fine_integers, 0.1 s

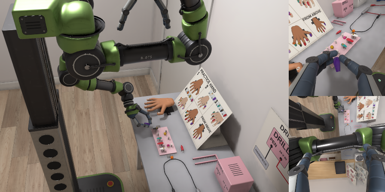R 277 -198 1628, 0 0 -100, 100 0 0, 126, tips 0 -75 146, 12 74 147, -12 74 147. L 391 93 867, 68 -49 -54, -70 -64 -30, 7, tips 0 13 145, 12 -7 146, -12 -15 147. Base. Camera 88 -982 2021, 19 74 -65, 98 -22 3
27687,-19776,162778,-22201,-22197,46,12610,0,-7484,14559,1151,7362,14675,-1152,7362,14675,39093,9265,86661,23334,-12638,14422,723,0,1347,14539,1152,-663,14571,-1151,-1510,14674,0,0,0

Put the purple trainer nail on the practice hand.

27645,-19779,162783,-22202,-22200,43,12610,0,-7483,14560,1151,7360,14675,-1152,7360,14675,40651,12109,87078,25344,-11001,14589,446,0,1220,14498,1152,-635,14558,-1151,-1204,14586,-1,7,1
